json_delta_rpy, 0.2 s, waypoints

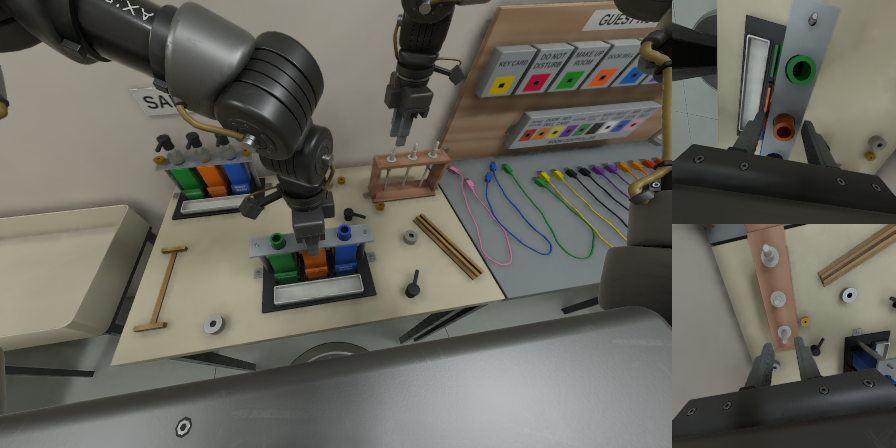R 583 -231 1000, 0 0 -100, -100 -6 0, 29. L 371 1 929, 0 0 -100, 100 1 0, 51. Base. Camera 122 -11 1315, 58 -9 -81, -15 -99 0

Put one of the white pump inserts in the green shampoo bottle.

{"right": {"position": {"x": -0.6, "y": 1.5, "z": -12.7}}, "left": {"position": {"x": -0.2, "y": 0.5, "z": 14.9}}, "base": {"forward": 0.2, "left": 0.0, "turn_left": 0.0}}
